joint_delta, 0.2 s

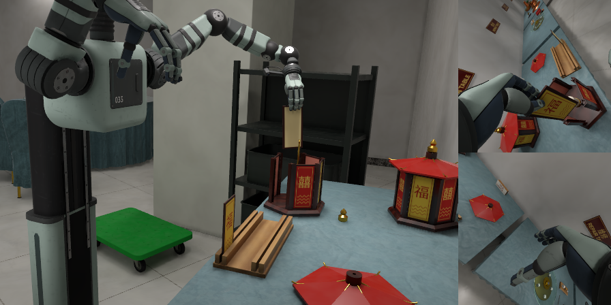R joints 157 -14 -68 112 -65 -22 -7, 429 -364 459, 0 0 -100, 100 0 0, 81, tips 13 -10 103, 18 89 104, 3 90 105, -11 90 102. L joints 154 47 -21 76 -29 -63 -84, 473 457 335, 9 -1 -100, -42 91 -5, 0, tips 12 -33 104, 17 -45 105, 3 -45 105, -11 -43 102. Torso joints 835. Base. Camera 783 -920 487, -35 91 -22, 93 37 4

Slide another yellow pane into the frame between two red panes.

R501499499501500500500500 L497500493504501513498500t499490496i500507497m500501500r501503499 B500500500
